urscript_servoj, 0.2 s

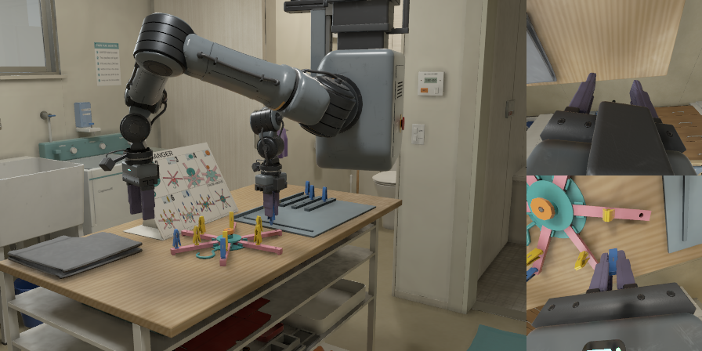R joints 96 46 -116 136 -72 -12 25, 307 -205 105, 0 -1 -100, -47 -88 1, 14. L joints 119 37 -127 104 -66 18 31, 495 235 207, 0 0 -100, -85 53 0, 59. Torso joints 685. Base. Camera -199 1309 542, 32 -93 -20, -94 -33 -1
servoj([1.6824, 0.8089, -2.0188, 2.3710, -1.2609, -0.2050, 0.4335]) # right
rq_move(218) # right
servoj([2.0745, 0.6376, -2.2234, 1.8110, -1.1506, 0.3150, 0.5437]) # left
rq_move(94) # left
set_torso([0.685])
set_base([0.000, 0.000, 0.0000])

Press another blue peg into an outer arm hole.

servoj([1.6514, 0.6345, -1.9916, 2.4041, -1.2663, -0.2207, 0.4927]) # right
rq_move(255) # right
servoj([2.0761, 0.6390, -2.2229, 1.8130, -1.1516, 0.3166, 0.5441]) # left
set_torso([0.684])
set_base([0.000, 0.000, -0.0001])
